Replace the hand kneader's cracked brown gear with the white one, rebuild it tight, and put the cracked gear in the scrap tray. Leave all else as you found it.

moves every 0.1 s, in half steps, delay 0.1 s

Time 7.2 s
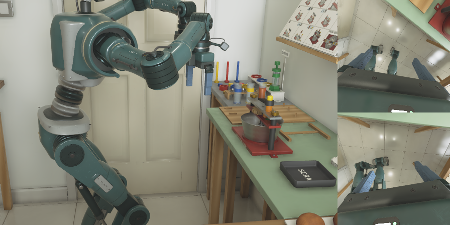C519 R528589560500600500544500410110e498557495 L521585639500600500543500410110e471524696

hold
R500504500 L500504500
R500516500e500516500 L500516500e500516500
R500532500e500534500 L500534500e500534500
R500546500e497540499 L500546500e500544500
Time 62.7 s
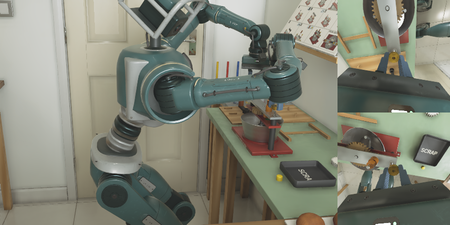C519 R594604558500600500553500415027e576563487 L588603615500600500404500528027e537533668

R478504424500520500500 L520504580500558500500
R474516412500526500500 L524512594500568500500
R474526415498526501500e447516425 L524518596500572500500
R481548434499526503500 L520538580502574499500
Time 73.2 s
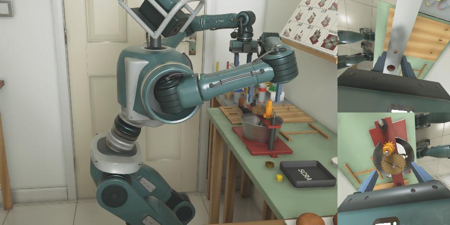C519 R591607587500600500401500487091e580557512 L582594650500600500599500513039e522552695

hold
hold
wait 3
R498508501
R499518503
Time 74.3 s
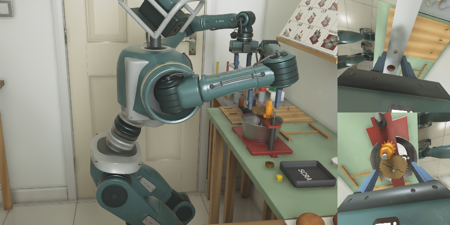C519 R591614587500600500401500487091e581560512 L581594650500600500599500513039e522552695

R500510500
hold
hold
R500500500500498500460
R500500500500498500460
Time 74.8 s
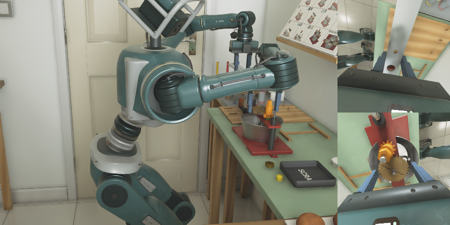C519 R591617587500600500401500486091e582561512 L581594650500600500599500513039e522552695

R500500500500500500460
R500500500500502500460
R500500500500500500490
R500500500500500500490
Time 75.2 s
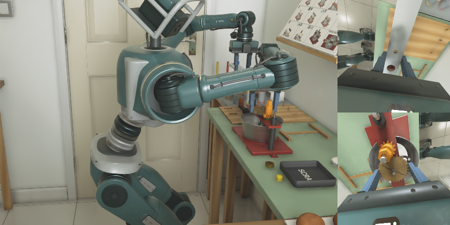C519 R591617587500600500401500486078e582561512 L581594650500600500599500513039e522552695

R500500500500500500490
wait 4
R500496500
R500490500
R500484500
R500476500
R500460500
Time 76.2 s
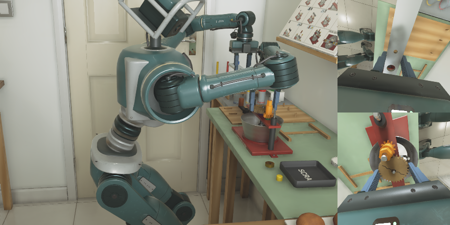C519 R591615587500600500401500486078e582561512 L581594650500600500599500513039e522552695

R500444500
R497428499
R500422496
R503440482500498500500
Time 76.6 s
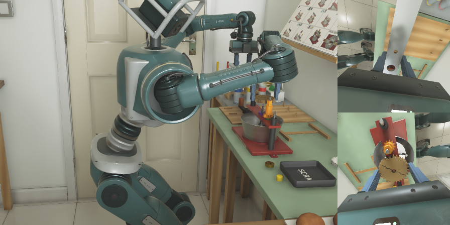C519 R591603587500600500401500486078e580556513 L581594650500600500599500513039e522552695

R508466464500496500500e491482470
R513486435500494500500
R517496411500492500500
R521502396500490500500
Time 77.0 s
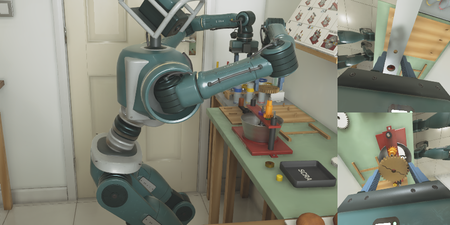C519 R593594579501600500401501484078e578552506 L581594650500600500599500513039e522552695

R523504391498490501500
R523504391498490501500
R523504391500490500500
R524514392500488500500e462522422
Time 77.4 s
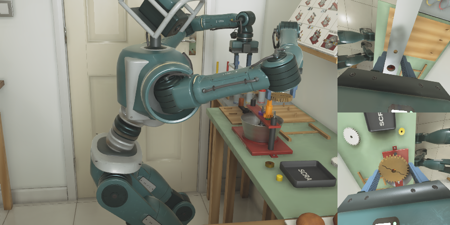C519 R598595556500600500403500476078e573557486 L581594650500600500599500513039e522552695

R527528397498488501500e461522432
R529550412497486499500e469534444
R532572427499486498500e475544454
R533586436500486500500e478542462
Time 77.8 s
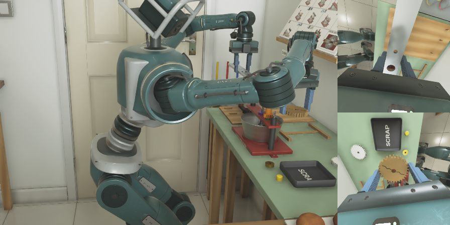C519 R604601534500600500406500467078e566563471 L581594650500600500599500513039e522552695

R530590443500486500500
R528590451499486498500
R523584459499488498500
R514570474
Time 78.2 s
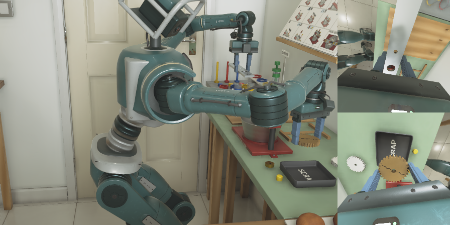C519 R610621522500600500410500457078e562572464 L581594650500600500599500513039e522552695

R507550488500498500500
R502530496
R500516500
hold
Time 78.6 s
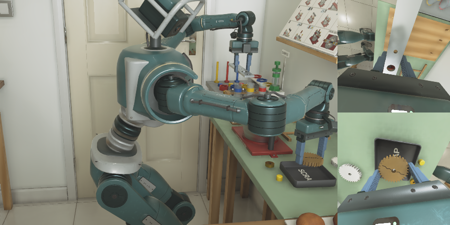C519 R613632518500600500411500454078e561576463 L581594650500600500599500513039e522552695

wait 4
R500500500
hold
hold
R497514495
